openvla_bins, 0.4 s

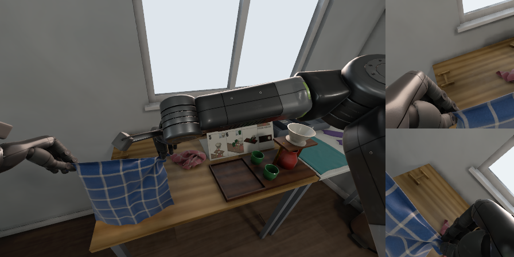R -92 80 442, -4 77 63, -48 -57 67, 0, tips 15 42 124, 19 54 127, 4 51 126, -12 43 120, -27 49 109. L -314 98 375, 36 65 67, 29 60 -75, 0, tips 13 -44 124, 22 -49 125, 3 -49 125, -12 -47 122, -28 -49 109. Base. Camera 1353, 1 -83 -55

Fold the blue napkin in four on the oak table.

123 142 157 128 128 128 0 128 128 128 128 128 128 128 128 128 128 128 128 128 128 128 122 142 158 127 129 128 0 128 128 128 128 128 128 128 128 128 128 128 128 128 128 128 128 128 128
